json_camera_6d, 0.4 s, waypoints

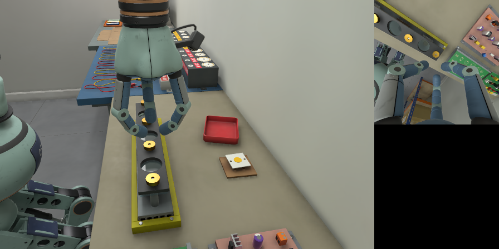R -54 1 391, -1 85 52, 22 51 -83, 27, tips 0 -27 145, 17 10 144, -16 10 144. Base. Camera 414, 1 -85 -52
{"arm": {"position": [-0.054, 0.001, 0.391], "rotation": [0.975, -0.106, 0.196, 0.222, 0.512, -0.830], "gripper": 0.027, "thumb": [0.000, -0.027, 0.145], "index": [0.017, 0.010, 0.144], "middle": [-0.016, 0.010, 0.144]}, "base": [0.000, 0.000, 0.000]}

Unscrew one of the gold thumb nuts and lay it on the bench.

{"arm": {"position": [-0.054, 0.004, 0.391], "rotation": [0.975, -0.109, 0.193, 0.221, 0.505, -0.834], "gripper": 0.030, "thumb": [0.000, -0.024, 0.147], "index": [0.021, 0.012, 0.147], "middle": [-0.022, 0.012, 0.147]}, "base": [0.000, 0.000, 0.000]}
